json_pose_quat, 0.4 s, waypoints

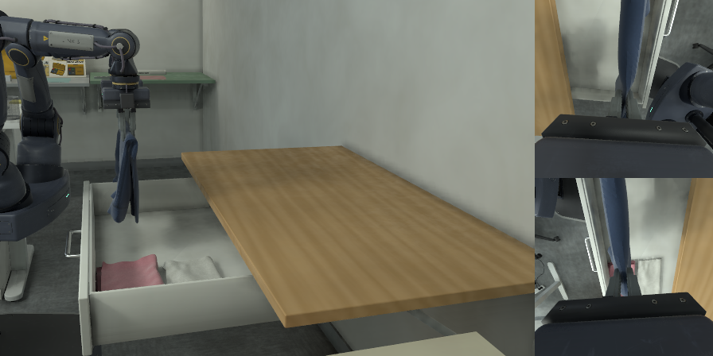R 454 -285 1055, 0 0 -100, 97 26 0, 10. L 407 -112 1055, 0 0 -100, -97 -26 0, 7. Base. Camera 744 -1659 1354, 4 96 -28, 100 -4 3
{"right": {"position": [0.454, -0.285, 1.055], "rotation": [0.001, 0.608, 0.794, 0.002], "gripper": 0.010}, "left": {"position": [0.407, -0.112, 1.055], "rotation": [0.000, -0.794, 0.608, 0.002], "gripper": 0.007}, "base": [0.000, 0.000, 0.000]}

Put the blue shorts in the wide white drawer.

{"right": {"position": [0.388, -0.302, 0.968], "rotation": [0.002, 0.607, 0.794, 0.002], "gripper": 0.007}, "left": {"position": [0.340, -0.129, 0.968], "rotation": [0.001, -0.794, 0.608, 0.002], "gripper": 0.006}}
